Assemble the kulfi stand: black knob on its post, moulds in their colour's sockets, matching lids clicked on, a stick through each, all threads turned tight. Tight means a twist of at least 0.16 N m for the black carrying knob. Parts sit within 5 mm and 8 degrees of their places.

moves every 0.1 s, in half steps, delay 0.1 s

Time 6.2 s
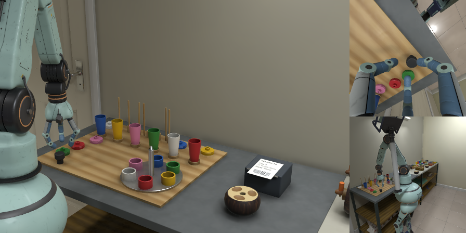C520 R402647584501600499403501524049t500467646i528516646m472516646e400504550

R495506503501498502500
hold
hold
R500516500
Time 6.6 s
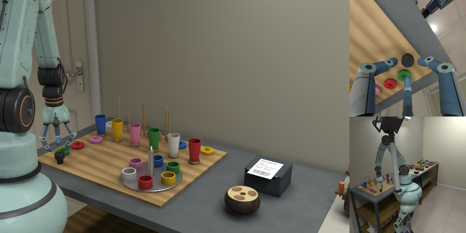C520 R400648584500600500403500523050t500467646i528516646m472516646e400505551

R500532500
R500536500
R500530500t500505500i495498500m505498500
R500524500t500511500i490495500m510495500
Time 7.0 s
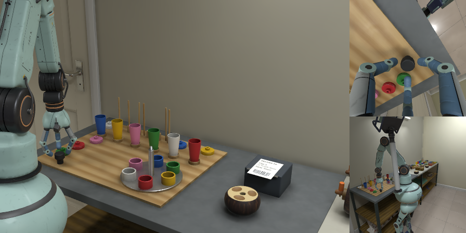C520 R400655585500600499403500523050t500467646i528516646m472516646e401509557

R500518500t500511500i490494500m510494500
Rt500506500i496497500m504497500
R500502500t500503499i495497498m504497498
Rt500508496i489493494m510494494
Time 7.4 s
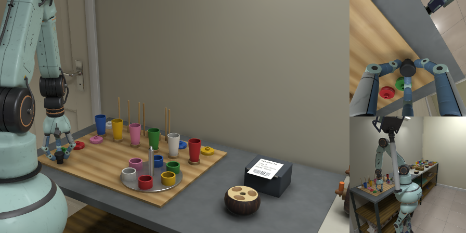C520 R400657584500600500403500523032t500476647i521512647m479512647e401511560

Rt500513493i482490490m517490490
Rt500514494i483490491
Rt500513494m516491492
R502496499t500508497i489493495m510495496
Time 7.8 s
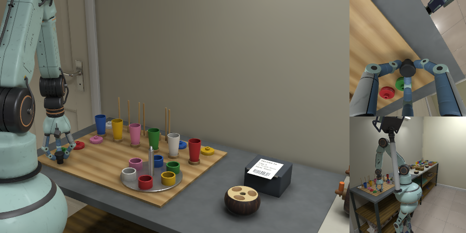C520 R400658585500600500403500523029t500477646i520512646m481511645e401511560

R514482496502498499500
R530468491502494499500
R555458482500488500500
R582454476500482500500
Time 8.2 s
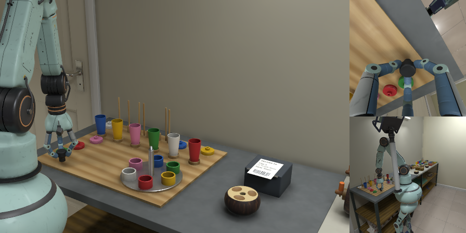C520 R403654583500600500402500521030t500477646i520512646m481511645e402508555

R594456473500480500500t500510496i488492494m511494495
R598458471499480498500t500511495i487491493m513493494
R595460470499480498500t500513495i485490492m515492493
R595462470499480498500t500513494i484490491m516491492
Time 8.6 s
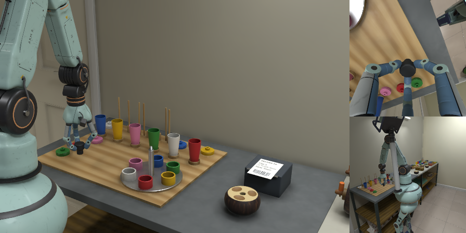C520 R425643577499600501400499505030t500477646i520511646m481511645e411501540

R596462472499480498500
R599462472499480498500
R599462472499480498500
R598462471498480497500
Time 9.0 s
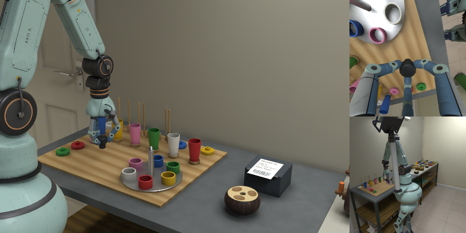C520 R446635570499600501400499490029t500477646i520511645m481511645e415499532

R599464470498480497500
R599466472499480498500
R600470471499480498500
R596476472499480498500
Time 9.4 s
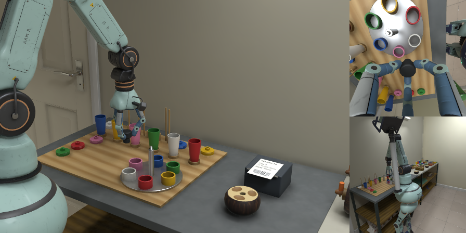C520 R467627564499600501403499475029t500477646i520511645m481511645e421500528

R574492479499484498500
R551504486499490498500
R525506494
R508502497499498498500
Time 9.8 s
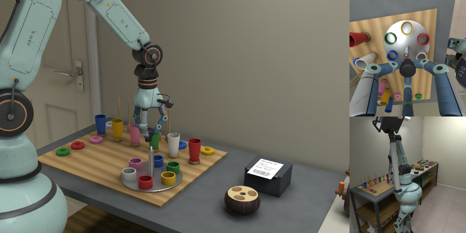C520 R481626559499600500406499466029t500477646i520511645m481511645e426502528

hold
hold
R501512502
R504522500
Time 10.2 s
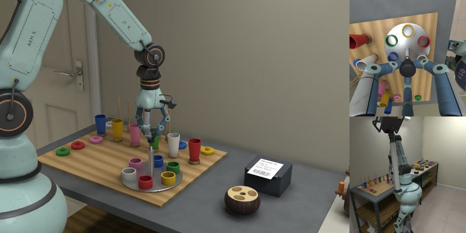C520 R482626559500600500406500465029t500477646i520511645m481511645e428503529

R503522498
R502518499502500499500
R500514500
R498512501
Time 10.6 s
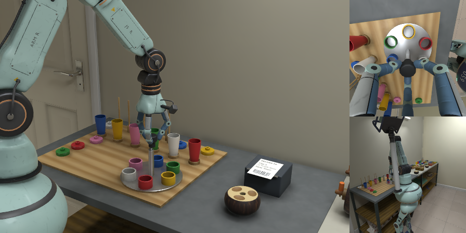C520 R483630559500600500406500465029t500477645i520511645m481511645e430504530

hold
Ri485489492m514491493
hold
hold
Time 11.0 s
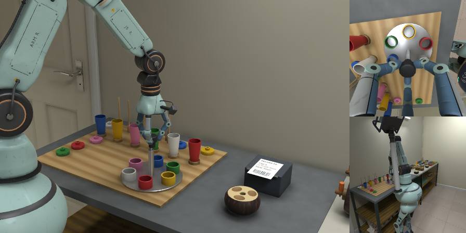C520 R482631559500600501406501465029t500477645i520510645m481510645e430504530

R500506500t500507498i492495497m507496498
R500502500t500501500i499500500m500500501
R497508502t500498500i502501500m498501500
R495514503t500496500i503502500m497502500
Rt500490500i509505500m490506500
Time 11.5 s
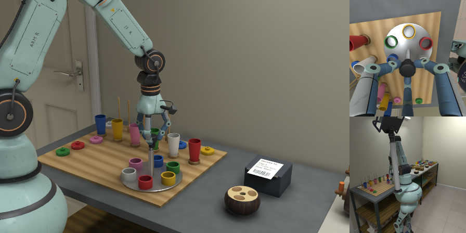C520 R482631559500600501406500465032t500475646i521512645m480511646e430504530

R499504503t500488500i510507501m489506501
R498500501t500493500i507505501m492505501
Rt500510501i491496501m509495501
Rt500511501i491495501m509495501
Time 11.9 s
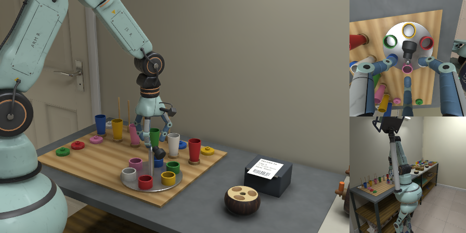C520 R482632560500600500406500465055t500463646i531518646m470517646e430504530

Rt500512500i490494500m510494500
Rt500502499i498498499m503499499
Rt500507497i492495496m509495496
Rt500505500i496498500m504498500
